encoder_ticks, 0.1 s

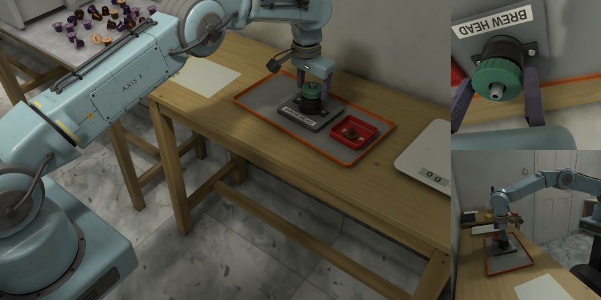R joints 4 72 -7 41 -15 80 -25, 766 -78 81, 0 1 -100, 13 99 1, 63. Torso joints 480. Base. Camera -9 -534 698, 53 50 -68, 65 -76 -6
2096,2863,1966,2515,1880,2960,1761,63,480,0,0,2048

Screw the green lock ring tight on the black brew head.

2119,2820,2033,2609,1837,2890,1489,63,480,0,0,2048
